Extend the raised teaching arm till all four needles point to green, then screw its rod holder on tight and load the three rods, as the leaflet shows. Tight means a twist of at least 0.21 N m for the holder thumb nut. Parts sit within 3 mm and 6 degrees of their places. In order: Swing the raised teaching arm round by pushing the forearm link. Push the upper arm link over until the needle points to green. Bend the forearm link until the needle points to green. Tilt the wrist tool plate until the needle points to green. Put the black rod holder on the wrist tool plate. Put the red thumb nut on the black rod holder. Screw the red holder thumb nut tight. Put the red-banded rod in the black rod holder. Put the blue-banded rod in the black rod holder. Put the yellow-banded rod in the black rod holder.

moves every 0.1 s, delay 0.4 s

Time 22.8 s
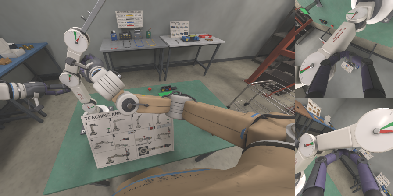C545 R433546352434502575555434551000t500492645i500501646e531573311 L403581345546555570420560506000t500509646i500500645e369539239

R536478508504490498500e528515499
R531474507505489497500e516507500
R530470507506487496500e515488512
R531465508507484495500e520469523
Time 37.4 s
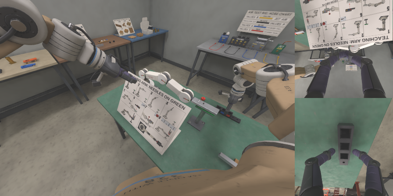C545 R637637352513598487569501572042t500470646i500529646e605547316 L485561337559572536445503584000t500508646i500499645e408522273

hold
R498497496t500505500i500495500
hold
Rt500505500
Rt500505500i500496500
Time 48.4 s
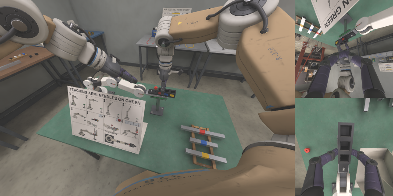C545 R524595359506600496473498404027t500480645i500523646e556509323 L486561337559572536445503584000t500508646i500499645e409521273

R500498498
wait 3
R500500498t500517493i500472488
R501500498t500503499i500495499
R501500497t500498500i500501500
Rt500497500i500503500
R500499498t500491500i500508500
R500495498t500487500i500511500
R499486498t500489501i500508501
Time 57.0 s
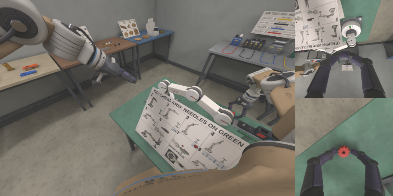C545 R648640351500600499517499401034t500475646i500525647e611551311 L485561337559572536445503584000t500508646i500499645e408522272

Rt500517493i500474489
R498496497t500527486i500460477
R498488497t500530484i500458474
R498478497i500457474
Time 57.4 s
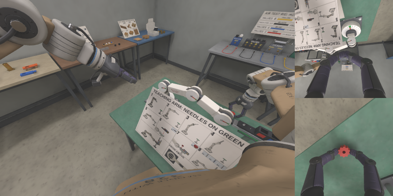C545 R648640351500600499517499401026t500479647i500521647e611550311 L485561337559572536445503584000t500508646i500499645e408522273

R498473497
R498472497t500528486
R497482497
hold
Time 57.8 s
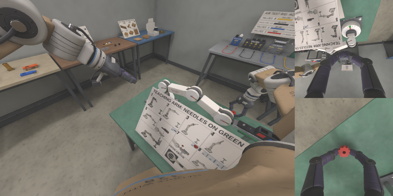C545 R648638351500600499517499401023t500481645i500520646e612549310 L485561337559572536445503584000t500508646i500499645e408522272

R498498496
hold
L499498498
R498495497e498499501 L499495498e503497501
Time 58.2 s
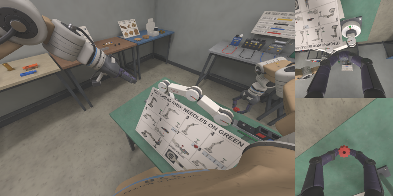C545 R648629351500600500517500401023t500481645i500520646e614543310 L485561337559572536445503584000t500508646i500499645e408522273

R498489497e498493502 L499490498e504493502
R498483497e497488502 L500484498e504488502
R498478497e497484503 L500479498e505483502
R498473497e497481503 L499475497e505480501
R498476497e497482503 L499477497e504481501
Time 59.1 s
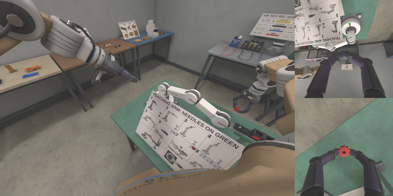C545 R648627351500600500517500401023t500481645i500520646e614542310 L485559337559572536445503584000t500508646i500499645e409521273

R497481496e497485502 L500482498e504483501
R498481496e497484502 L499481498e504483502
R498479497e497483502 L499479498e503481501
R498479497e497484503 L499480498e504482501
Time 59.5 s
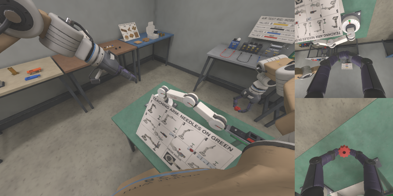C545 R648627351500600500517500401023t500481645i500520646e613542310 L485558338559572536445503584000t500508646i500499645e409522273

R498481497e497485502 L499482498e503484501
R498481497e497485502 L500482497e503484502
R498480497e497484502 L500482497e503483501
R497481496e497485502 L499483498e503483501
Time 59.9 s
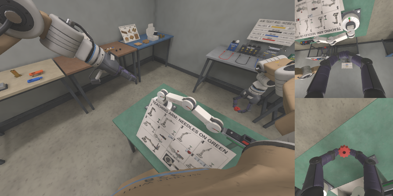C545 R648627351500600499517499401023t500481645i500520646e613542310 L485559338559572536446503584000t500508646i500499645e409522273

R497479496e497484502 L499480498e504482502
R498477496e497482502 L499478498e504480502
R498478497e497482502 L499479497e504480501
R498481497e497484502 L499481497e504483501
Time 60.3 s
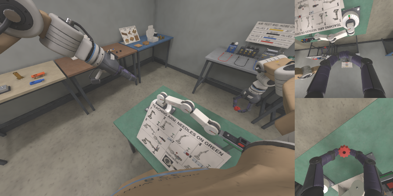C545 R648627351500600499517499401023t500481645i500520646e613542310 L485558338559572536445503584000t500508646i500499645e409523273

R498485497e497487503 L499486498e503487502
R497490497e496492503 L499492498e503492502
Re496498502 L499497498
R498498496
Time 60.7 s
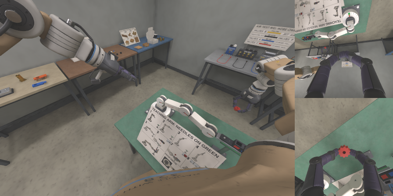C545 R648627351500600499517499401023t500481645i500520646e613542310 L485559338559572536445503584000t500508646i500499645e409523273

hold
hold
hold
B498499498
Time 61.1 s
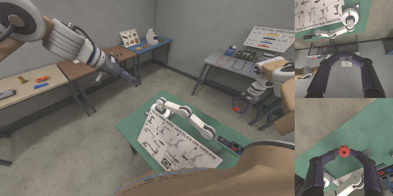C545 R647629351500600499517499401023t500481645i500520646e613543310 L485561338559572536445503584000t500508646i500499645e409525274

B491494490
B482488480
B473484471
B466480464
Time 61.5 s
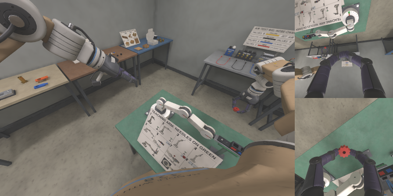C545 R648629351500600499517499401023t500481645i500520646e613543310 L485561338559572536445503584000t500508646i500499645e409525274

B460476457
B456473453
B456473452
B456474452
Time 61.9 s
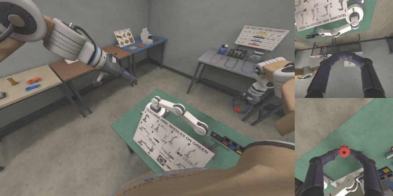C546 R649629350500600499517499401023t500481645i500520646e615543309 L486561337559572536446503584000t500508646i500499645e411525273

B458475455
B464478461
B469481467
B478487476
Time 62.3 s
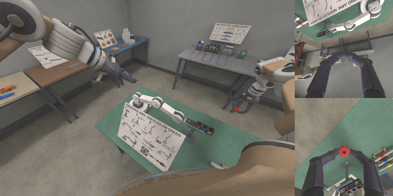C545 R648629351500600500517500401023t500481645i500520646e617543306 L485560338559572536446503584000t500508646i500499645e412525274

B487492485
hold
hold
hold
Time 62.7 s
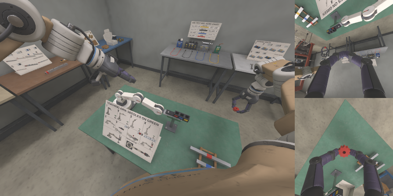C545 R647629352500600500517500401023t500481645i500520646e612543311 L484560338559572536445503584000t500508646i500499645e407525274

hold
hold
R485498498500495500500 L504503496500501501500
R468497502500489500500 L504508498
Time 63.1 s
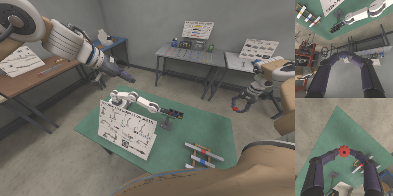C545 R647629352500600499517499401023t500481645i500520646e612543311 L484561339559572536445503584000t500508646i500499645e408525274

R455495505500483500500 L504511498499502501500
R447495507500477500500 L506513498499502501500
R443495507500471500500 L509515498500503502500
R441496508500466501500 L510518497500503502500
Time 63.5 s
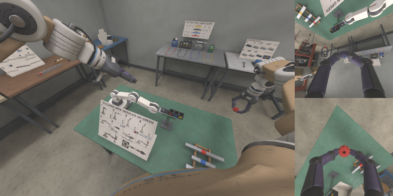C545 R645629352500600499520499402023t500481645i500520646e614542309 L485561338559573536446503584000t500508646i500499645e409525274

R443496508500464501500 L511518497499503502500
R442496508500461501500 L512520497499503502500
R441496508500459501500 L513521497499503503500
R443496508500460501500 L512520497499503503500
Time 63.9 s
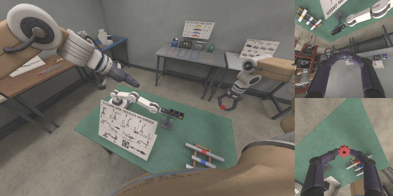C545 R627628355501600500545499411023t500481645i500520646e618539306 L488567338559574533448503585000t500508646i500499645e413527276

R441496508500459501500e468493523 L512519497499504502500
R442496507500460501500 L510517497500503502500
R441497506500460500500 L509515497500503502500
R443498505500462500500 L507512497
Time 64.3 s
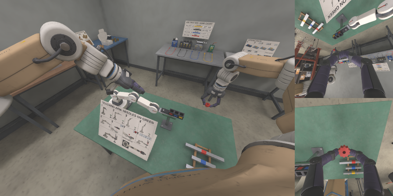C545 R600627360501600500589499455023t500481645i500520646e612537311 L494577338557577528453502588000t500508646i500499645e418531277

R442499504500464501500 L507510497500502501500
R441499502500468501500 L505509497
R442502498500472500500 L504507497499501501500
R444505494500477500500 L502504497
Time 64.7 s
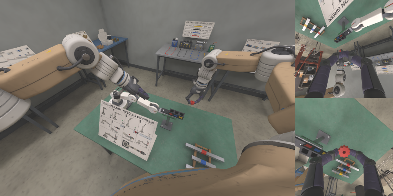C545 R578626364500600500600500507023t500481645i500520646e598535321 L498584337556579525457502590000t500508646i500499645e425533278

R450507491500486501500 L501501497
R458508488500494501500 L500500497
R469509486
R481507488501500500500
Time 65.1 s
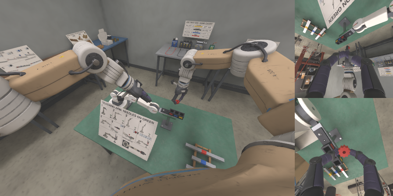C545 R549627366501600500580500560023t500481645i500520646e580534327 L502590337555580522460502591000t500508646i500499645e429535279

R491504491
hold
R500498498
hold
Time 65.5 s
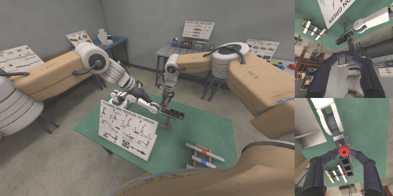C545 R531632362500600500571500571023t500481645i500520646e567537329 L503591337555580522460503592000t500508646i500499645e430535279

hold
hold
hold
R502498498 L500498496
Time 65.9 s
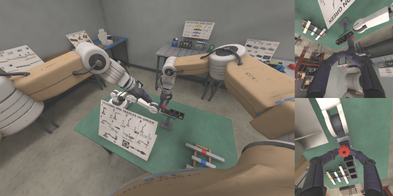C545 R529633360500600500571500571023t500481645i500520646e566538329 L503591337555580522460502591000t500508646i500499645e430535279

hold
hold
L499499497
hold
hold
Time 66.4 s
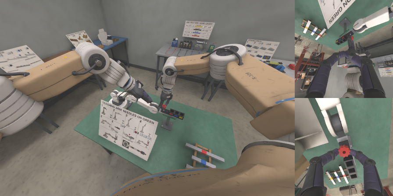C545 R529633360500600500571500571023t500481645i500520646e567538329 L503590337555580522460503591000t500508646i500499645e430535279

R501503497
R502508497500500499500
R502508498
R500505498
R500503498
R500502498
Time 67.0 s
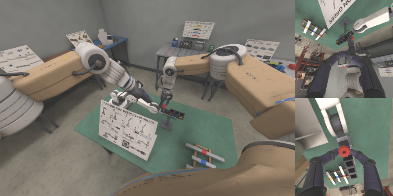C545 R529633360500600500571500571023t500481645i500520646e567538329 L503590337555580522460503591000t500508646i500499645e429535279

R500501498
R499500498
R499499498501503500500
R499499498501509500500
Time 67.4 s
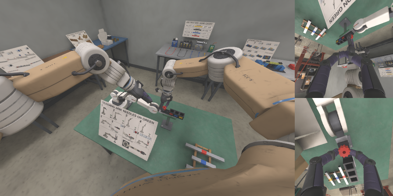C545 R530637360501600500571499571023t500481645i500520646e566540329 L503590337555580522460503591000t500508646i500499645e429535279

R499499498500526500500
R499499498500545501500
R499499499501554501500
R499499499501557500500
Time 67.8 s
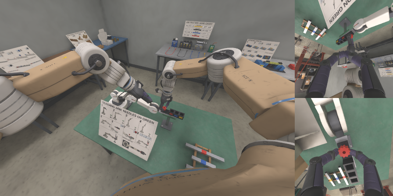C545 R530638360501600501572499570023t500481645i500520646e566541330 L503590337555580522460502591000t500508646i500499645e429535279

R499499499500557500500e494504500
R499499499500558500500
R500499499501558500500e497503500
R500499499501558501500e499500500
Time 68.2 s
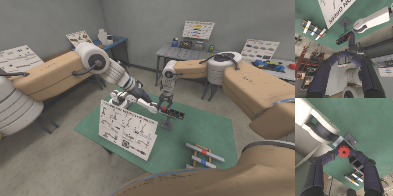C545 R530638360501600501598499519023t500481645i500520646e567544329 L503590337555580522460502591000t500508646i500499645e429535279

R501499499501558501500
R501499499501559500500e496501500
R501499499501558500500e495498501
R501498499501558500500
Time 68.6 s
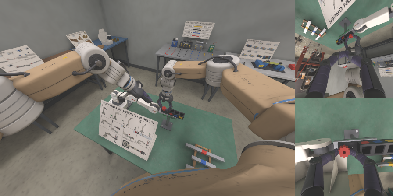C545 R530638360501600500579499438023t500481645i500520646e566545329 L503590337555580522460502591000t500508646i500499645e430535279

R501498498501558500500e497502500
R501499498501558500500
R501498498501557500500e496499500
R502498497500557500500e496497500
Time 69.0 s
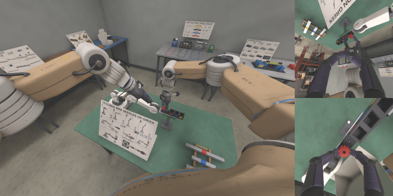C545 R530638361501600501504501400023t500481645i500520646e567545329 L503591337555580522460503591000t500508646i500499645e430535279

R501499497500558500500
R501498497501558500500e499502499
R501498496501557500500e498499500
R501498496501557500500e496499501
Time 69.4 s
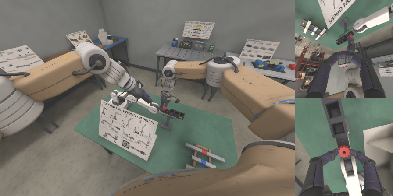C545 R530638361501600501427501432023t500481645i500520646e567546329 L503591337555580522460503591000t500508646i500499645e430535279

R500498496500558500500e494500501
R500498496500558500500e495500500
R500498497500557500500t500527487i500456473e495502500
R500498497501557500500e495501501
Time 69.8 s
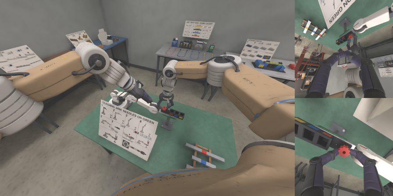C545 R530638361501600501401500511023t500481645i500520646e568545329 L503590337555580522460503591000t500508646i500499645e430535279

R499498497501557500500
R499498497500557501500e497506500
R499498498500541501500
R499498498500518500500
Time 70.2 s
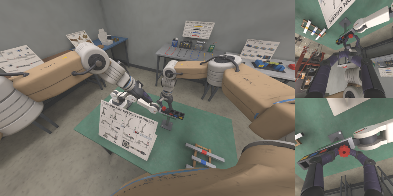C545 R530638360501600500444500583023t500481645i500520646e568545329 L503590337555580522460502591000t500508646i500499645e429535279

hold
hold
Rt500519492i500469485
Rt500505499i500492498
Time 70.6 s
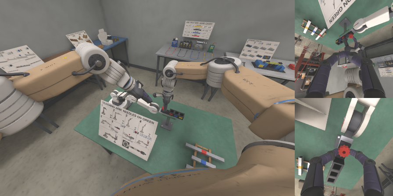C545 R530638360501600500516499599023t500480645i500519646e568547329 L503591337555580522460502591000t500508646i500499645e429535279

R499498498500498500500t500498500i500501500
R499498498500493500500t500497500i500503500
R499498498500473500500t500495500i500506500
R500497498500453499500t500495500i500506500
R500496498500444499500t500496500
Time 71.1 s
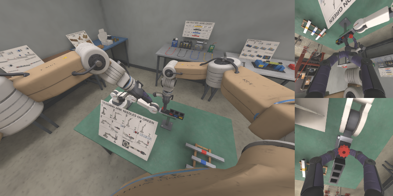C545 R530638360501600500520499598024t500480645i500520646e568547329 L503591337555580522460503591000t500508646i500499645e429535279

R500495498500441500500t500499500i500502500e495487502
R500496499499441500500
R500497499499441499500i500499500
R500498499500441499500
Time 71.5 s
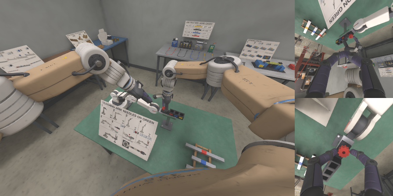C545 R530638360501600501482500598034t500475646i500525647e567546329 L503591337555580522460503591000t500508646i500499645e429535279

R499498498500441500500
R499498498499442500500
R499498498500441499500
R499498499500441499500e493499500
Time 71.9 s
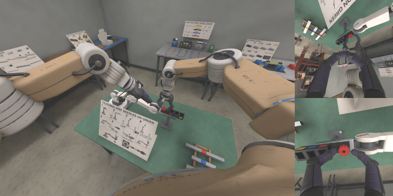C545 R530637361501600500413501549037t500473646i500527647e566541329 L503591337555580522460502591000t500508646i500499645e429535279

R499498498499442500500
R499498498499443500500e496500501
R499498498500441500500e497502500
R499499497500442499500e497505501
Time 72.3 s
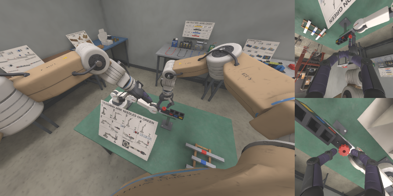C545 R530637361501600501407501464036t500474646i500526647e564537329 L503591337555580522460503591000t500508646i500499645e429535279

R499498497500442499500
R499498497500441500500e496500499
R499498498500442500500e499503501
R500498497500442500500e499504499
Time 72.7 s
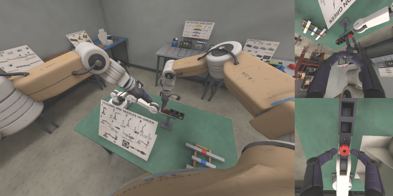C545 R530637361501600500468500405036t500474646i500526647e564536329 L503590337555580522460503591000t500508646i500499645e429535279

R500498497499441499500e496503501
R500498498500442499500
R499498498500442500500e497501500
R500499497499442500500e499505501
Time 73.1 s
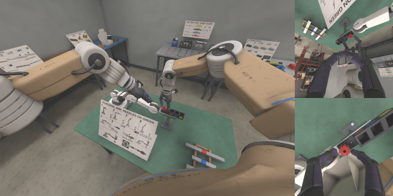C545 R529636361501600501552500414036t500474646i500526647e564536329 L503590337555580522460502591000t500508646i500499645e429535279

R501498498499443499500
R500498498500442500500e498500501
R500498498500446500500
R501498498500466500500
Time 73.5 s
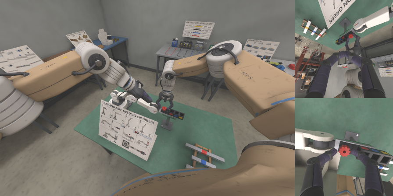C545 R529637360501600501599499486036t500474646i500526647e564536329 L503590337555580522460503592000t500508646i500499645e429535279

R500498498500488500500
R500498498500498500500
hold
Rt500504500i500495500
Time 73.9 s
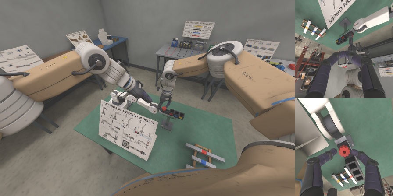C545 R530637360501600501582499557036t500474646i500526647e564536329 L503590337555580522460503591000t500508646i500499645e429535279

R499501498
R499503498t500504500i500495500
R500502498t500504501i500495500
R500500498500502500500t500504501i500499500
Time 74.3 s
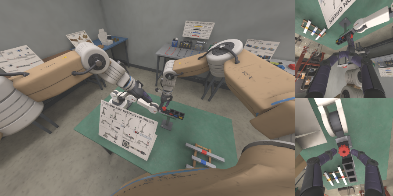C545 R530637360501600500569499573036t500474646i500526647e564535329 L503590337555580522460503591000t500508646i500499645e429535279

R500499498500507500500t500501500i500498499
R500499498501515500500t500511495i500482493
R500499499501533500500t500522489i500466483
R499498499500549500500t500530484i500457475
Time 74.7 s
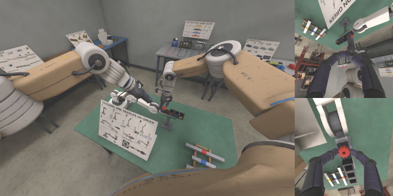C545 R530638360501600500569499572027t500478646i500522647e563536329 L503590337555580522460502591000t500508646i500499645e429535279

R500498499500556500500i500459476
R500498499501558500500i500458476
R500498499501558500500
R500498499501557500500
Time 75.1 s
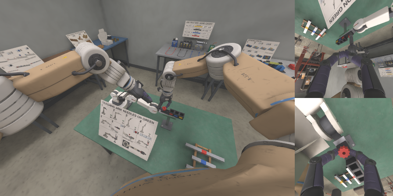C545 R530638360501600501586499551024t500480645i500520646e564538330 L503590337555580522460503591000t500508646i500499645e430535279

R500497499501557500500
R500497499501557500500
R500498499501558501500e499505500
R500498498501558501500e497498501
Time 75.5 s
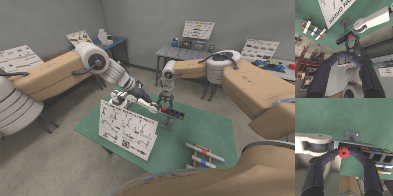C545 R530638361501600500595499468023t500481645i500520646e566542329 L503590337555580522460502591000t500508646i500499645e429535279

R500497498501559500500
R500497498501557500500e497502500
R500498498501558500500e498500499
R500498498501558500500e496500500
